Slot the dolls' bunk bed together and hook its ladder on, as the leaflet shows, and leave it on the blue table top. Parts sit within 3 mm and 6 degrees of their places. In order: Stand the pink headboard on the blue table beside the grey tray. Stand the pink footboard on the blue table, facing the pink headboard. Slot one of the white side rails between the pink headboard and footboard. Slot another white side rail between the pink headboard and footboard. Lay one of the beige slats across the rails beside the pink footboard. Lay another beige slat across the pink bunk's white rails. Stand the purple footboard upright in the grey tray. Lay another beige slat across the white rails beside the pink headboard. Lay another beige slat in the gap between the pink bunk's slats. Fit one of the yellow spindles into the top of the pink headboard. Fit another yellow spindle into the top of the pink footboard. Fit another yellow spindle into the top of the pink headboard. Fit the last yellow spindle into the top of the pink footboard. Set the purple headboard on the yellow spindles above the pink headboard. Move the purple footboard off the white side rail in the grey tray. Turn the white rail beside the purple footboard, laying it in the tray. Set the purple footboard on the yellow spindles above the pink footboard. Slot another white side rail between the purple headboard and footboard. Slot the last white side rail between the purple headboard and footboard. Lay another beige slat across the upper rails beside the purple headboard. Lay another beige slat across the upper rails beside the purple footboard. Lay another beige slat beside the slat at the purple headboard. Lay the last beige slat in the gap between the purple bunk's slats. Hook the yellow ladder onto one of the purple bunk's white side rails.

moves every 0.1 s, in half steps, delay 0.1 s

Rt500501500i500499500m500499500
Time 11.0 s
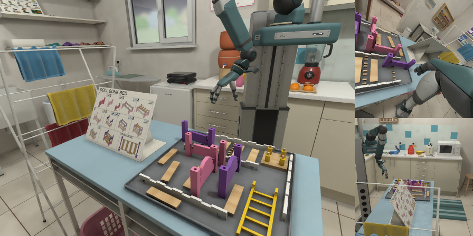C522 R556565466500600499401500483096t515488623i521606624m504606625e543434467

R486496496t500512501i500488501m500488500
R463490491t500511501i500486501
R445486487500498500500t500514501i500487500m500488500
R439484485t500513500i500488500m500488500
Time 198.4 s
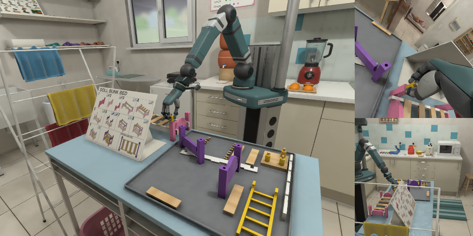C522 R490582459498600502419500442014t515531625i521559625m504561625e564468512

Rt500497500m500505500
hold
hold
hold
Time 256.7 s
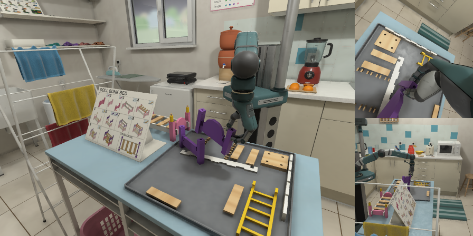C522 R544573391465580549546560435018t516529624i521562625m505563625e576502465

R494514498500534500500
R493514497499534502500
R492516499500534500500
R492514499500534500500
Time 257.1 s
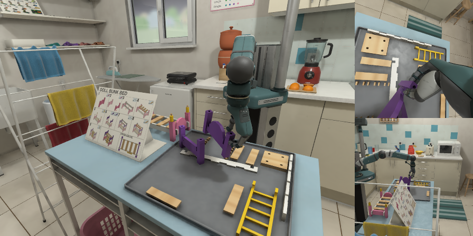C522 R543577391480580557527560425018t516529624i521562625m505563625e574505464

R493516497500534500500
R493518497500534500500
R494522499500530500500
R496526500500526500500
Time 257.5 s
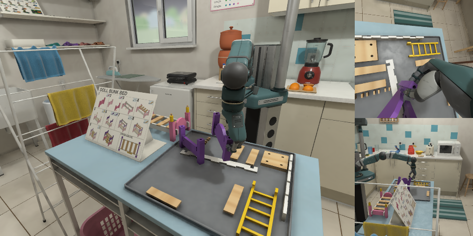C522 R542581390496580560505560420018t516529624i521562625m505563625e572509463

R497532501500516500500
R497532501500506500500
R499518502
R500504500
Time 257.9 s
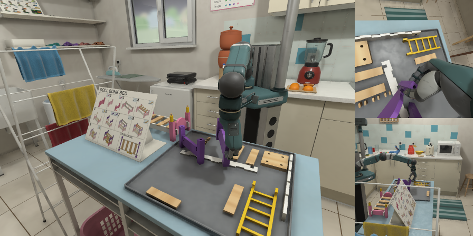C522 R542587390501580560499560420018t516529624i521562625m505563625e571511463

hold
hold
R500506500
R499510502
R499510502
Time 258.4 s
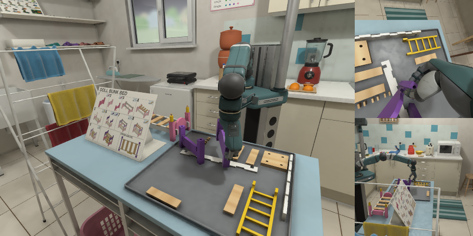C522 R542588390501580560499560420018t516529624i521562625m505563625e571512462

R500508500
R502506501
hold
hold
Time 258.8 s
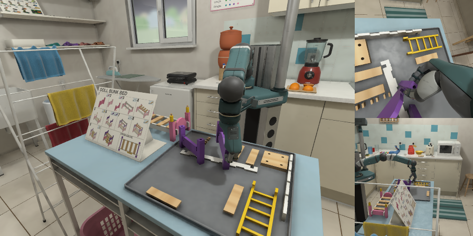C522 R542590390501580560499560420018t516529624i521562625m505563625e571512462

hold
Rt501506499i500496499m500498499
Rt500499500i500499500m500499500
Rt500498500i500502500m500502500
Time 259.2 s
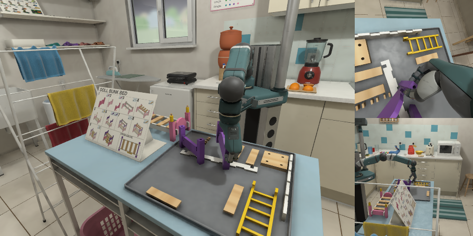C522 R542590390501580560499560420020t516528624i521563625m505563625e571512462

Rt500497500i500504500m500505500
Rt500492500i500511500m500512500
Rt500491500i500512501
Rt499492500i500510501
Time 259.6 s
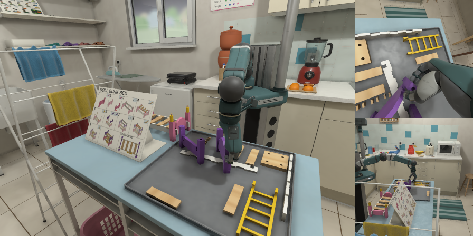C522 R542590390501580560499560420034t516521624i521570625m505571625e571512462

Rt500498500i500503500
hold
Rt500502500
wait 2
R499498502495500502500
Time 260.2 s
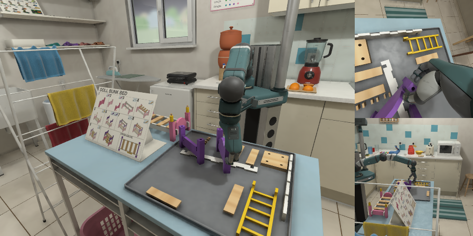C522 R542590390501580560499560420042t515518624i521576625m505575625e571512462

R499498502490500504500
R501498503487500505500
R503498503484500506500
R503498503484500506500
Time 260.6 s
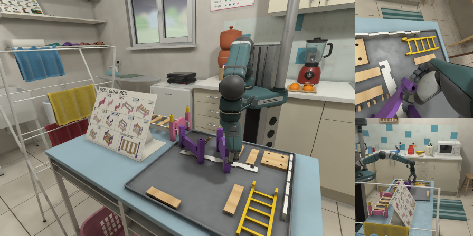C522 R542590390498584554497554416042t515518624i521576625m505575625e572506465

R500498504484500506500
R501500503484500506500
R501498503484500506500
R501498503484498506500
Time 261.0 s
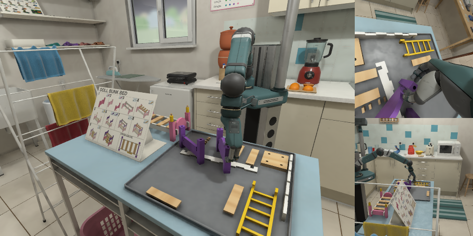C522 R542590391493590542494542409042t515518624i521576625m505575625e574495470

R501498503486498507500
R501498503487500505500
R503500503485500504500
R501500503484500506500
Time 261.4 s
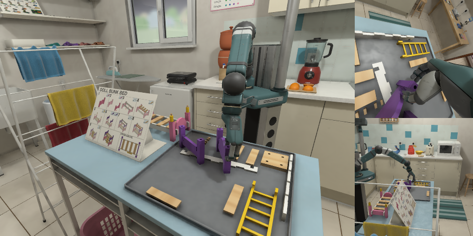C522 R542590391489594533493533406042t515518624i521576625m505575625e575491473

R500498504486500507500
R500498504490500504500
R501500503492500503500
hold
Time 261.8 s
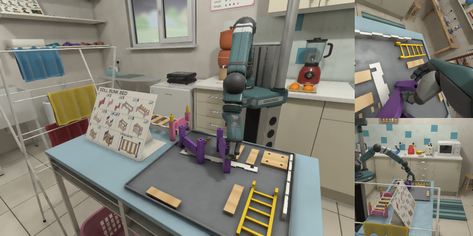C522 R542590391485596523492523403042t515518624i521576625m505575625e576486476

hold
hold
Rt500505500i500496500m499496500
hold
Ri500496500
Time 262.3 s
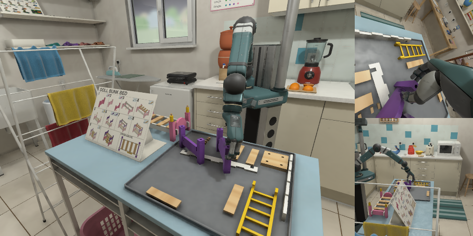C522 R542590391485596523492522403038t515521624i521574625m504573625e576486476

Rt500504500i500496500m500496500
Rt500504500i500496500m500496500
Ri500496500
Rt500504500i500496500m500496500
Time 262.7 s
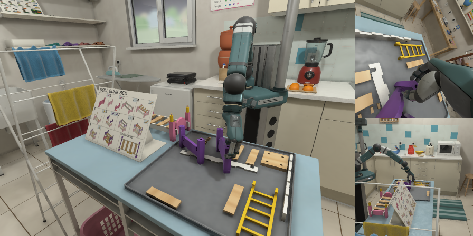C522 R542590391485596523492522403028t516525624i521569625m504568625e576486476

Rt500504500i500496500m500496500
Rt500504500i500496500
Rt499504500i500496500m500496500
Rt499504500i500496500m500496500
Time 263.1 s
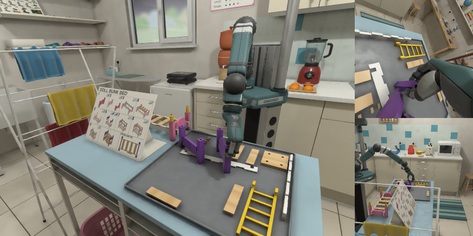C522 R542590391485596523492522403019t516530625i521564625m504564625e576486476

Rt499500500i500499500m500501500
Rt501509497i500495498m500499499
Rt502518494i499490496m501496498
Rt503523492i499486495m501493498
R500498500t502521492
Rt502521492i500485495m500493497
Rm500493497
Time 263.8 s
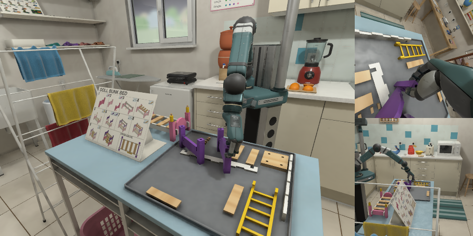C522 R542590391485596523492522403015t516532624i521563625m505563625e576486476

Ri499485495
hold
hold
Rt503521492i500488496
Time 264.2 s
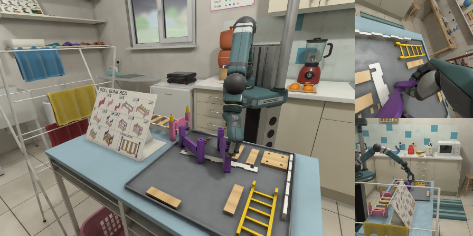C522 R542590391485596523492522403015t516532624i521562625m504563625e577486476

hold
Rt502521493
hold
Rt500521493
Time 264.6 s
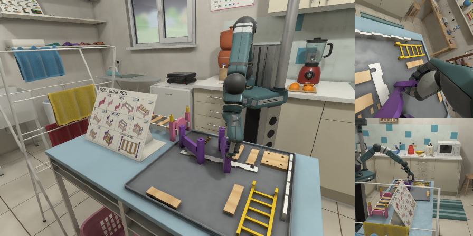C522 R542590391485596523492522403015t517532624i522563625m504563625e577486476

Rt499521492
hold
hold
hold
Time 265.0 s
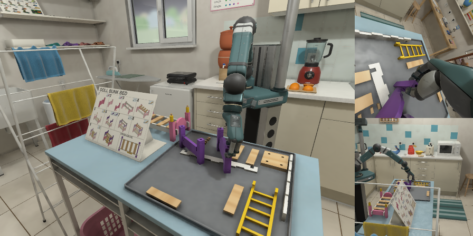C522 R542590391485596523492522403015t515533624i522563625m504563625e577486476

R499478502
R497456507
R492456525500502500500
R485466546500506500500
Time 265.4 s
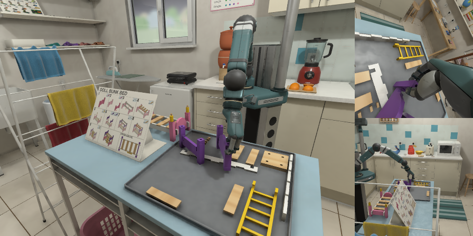C522 R542585391485596523492522403015t515533624i522563625m504563625e577483478

R478468567500508500500
R473466584500512500500
R467464593501514498500
R464462594503514499500
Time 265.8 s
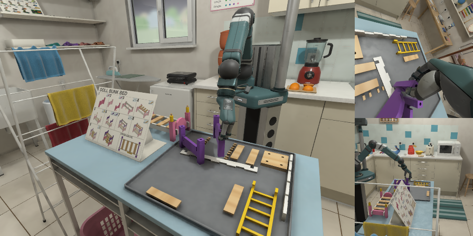C522 R538578405486596523486521403015t515533624i522563625m504563625e578474489

R459460591503514499500
R453460589503516499500
R448460587503518499500
R442458584503520499500
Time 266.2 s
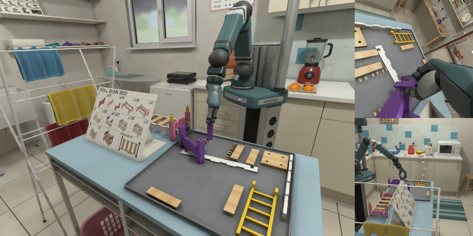C522 R530570425489596525475521406015t515533624i522563625m504563625e579465503

R436456579500522500500
R429456574500522500500
R423456569503520499500
R416456564503520499500
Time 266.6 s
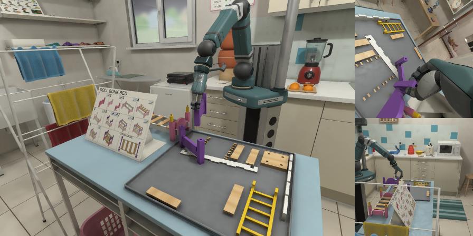C522 R518561441493596525460521411015t515533624i522563625m504563625e581461513

R412456558502520501500
R412456554500520500500
R419460548501518498500
R428468541503514499500
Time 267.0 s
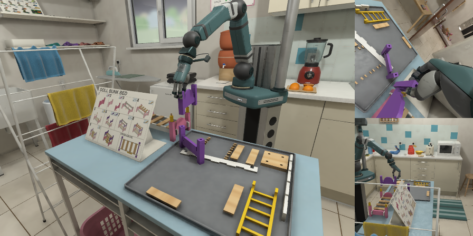C522 R498550454498596527445522419015t515533624i522563625m504563625e576462517

R453490528500508500500
R478510515500504500500
R492512509
R496504505
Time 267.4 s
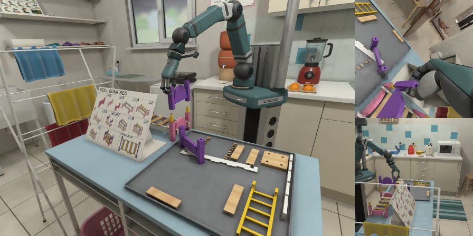C522 R491549459500596527441522423015t515533624i522563625m504563625e573463517

hold
hold
R499504502499500502500
R499508502499502502500
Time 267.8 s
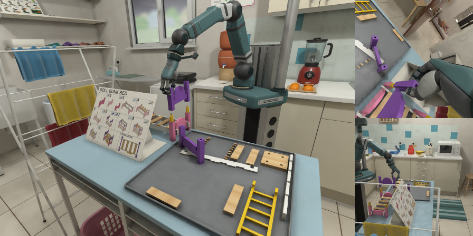C522 R490549459500596527441522423015t515533624i522563625m504563625e573463517

R499510502
R499512502500502500500
R497512501499502502500
R499508502499502502500
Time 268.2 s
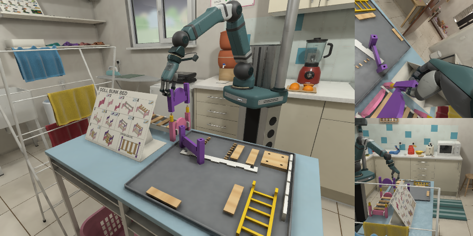C522 R490552459500596526440521423015t515533624i522563625m504563625e572463517

R499504502
hold
hold
hold
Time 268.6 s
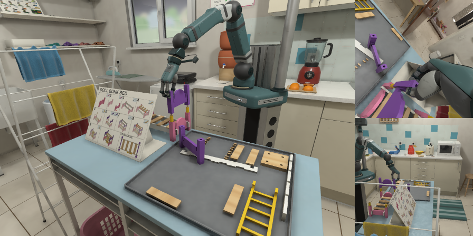C522 R490553459499597526439520423015t515533624i522563625m504563625e572463517

R501500503500502500500
hold
hold
R500498500
hold
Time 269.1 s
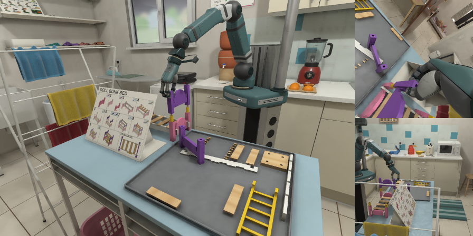C522 R490553460500597525438520424015t515533624i522563625m504563625e572463517

hold
hold
R500502500
R500504500
R500506500
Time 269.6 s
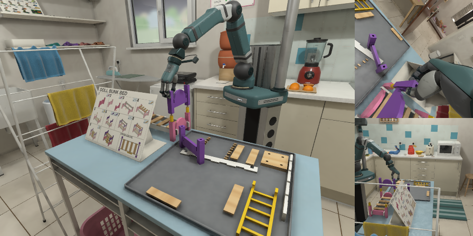C522 R490553459500597525438520424015t515533624i522563625m504563625e572463517

R499506502
R501506503
hold
R500500500
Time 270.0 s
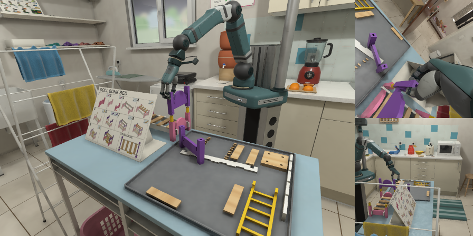C522 R490555460500597525438520424015t515533624i522563625m504563625e572463517

hold
hold
R500504500
R500508500
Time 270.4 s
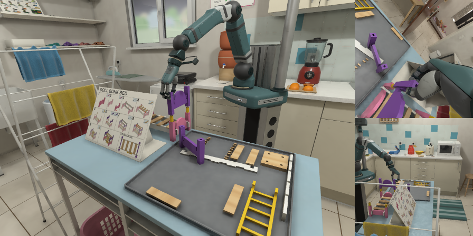C522 R490555459500597525438520424015t515533624i522563625m504563625e572463517

R500508500
R499508502
R499504502503498499500
hold
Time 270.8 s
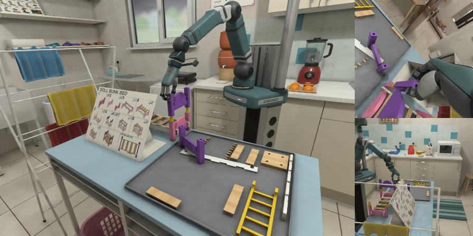C522 R490557459500597525439520424015t515533624i522563625m504563625e571463516

R500500500500500500500
hold
hold
hold
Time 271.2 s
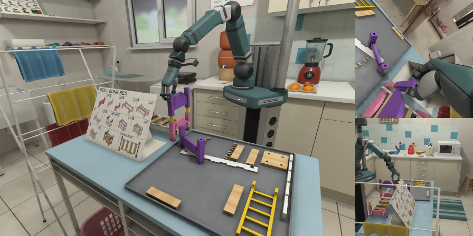C522 R490557459500597526439520423015t515533624i522563625m504563625e571463516

hold
Rt503517494i499490497m500494498
Rt501507498i500496499m500497499
Rt500499500i500501500m500501500
Rt499497500i500503500m500503500
R499502502t500496500i500505500m500505500
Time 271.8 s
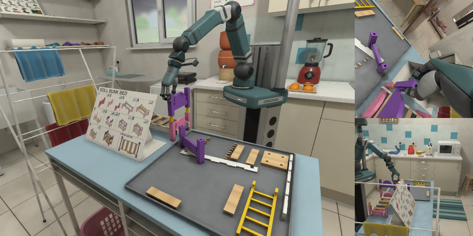C522 R490557459500597526439520423017t515531624i522563625m504564625e571463516

Rt500489500i500510500m500510500
R500500500i500508500m500507500
Rt500494500
Ri499501500
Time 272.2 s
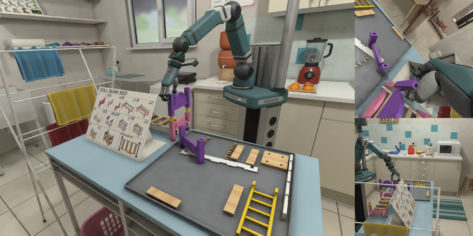C522 R490557460500597526439520423035t515522624i522572625m504573625e571463516

hold
hold
hold
R500476500t500498500i500502500m500502500
R500452500
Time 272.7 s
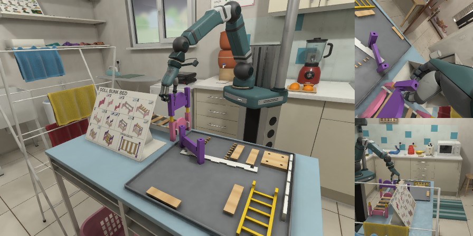C522 R490556459500597526439520423038t515521624i521574625m504573625e571463516

R505450493503496499500
R510460482505490498500
R518480468508482497500
R525496456510476496500
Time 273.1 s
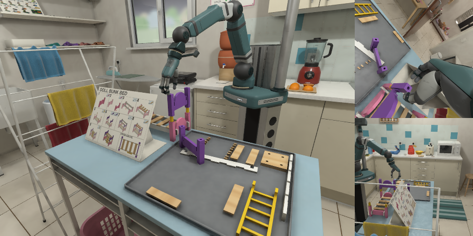C522 R491547457499596528443523421041t515519624i521575625m504575625e573462517

R529508447513470495500
R531514442516468494500
R534522441514468493500
R536528441514468493500
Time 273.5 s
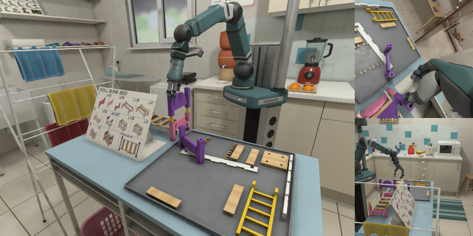C522 R498549444495592538467535412041t515519624i521575625m504575625e570466508

R536532441514468493500
R535536439513466495500
R534538441513466495500
R536540441514468493500
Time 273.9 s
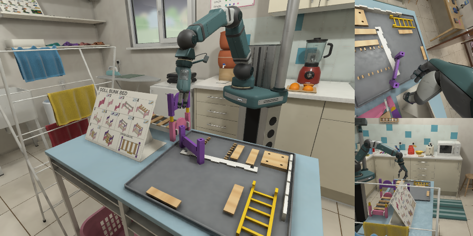C522 R505556433489589545488544411041t515519624i521575625m504575625e567471500

R536544441514468493500
R536546441513468495500
R536546441511468494500
R536546441511468494500
